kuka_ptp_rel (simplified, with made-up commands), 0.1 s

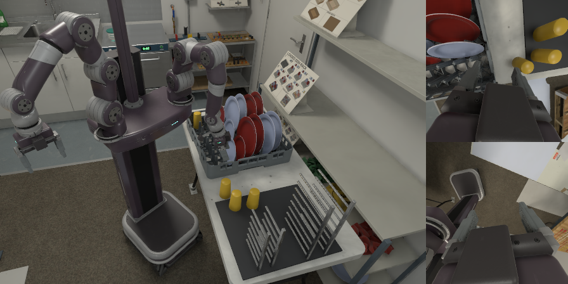R joints 76 -12 21 117 0 54 -76, 126 -446 444, 0 -1 -100, 0 -100 1, 94. L joints -2 21 44 121 33 -24 10, 335 227 187, 24 21 -95, 65 -76 -1, 72. Torso joints 808. Base. Camera 955 -538 1083, -52 56 -65, 72 70 3

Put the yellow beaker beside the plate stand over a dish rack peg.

L: PTP_REL {A1 -2.81, A2 2.80, A3 -0.99, A4 -2.87, A5 0.58, A6 0.87, A7 -1.33}
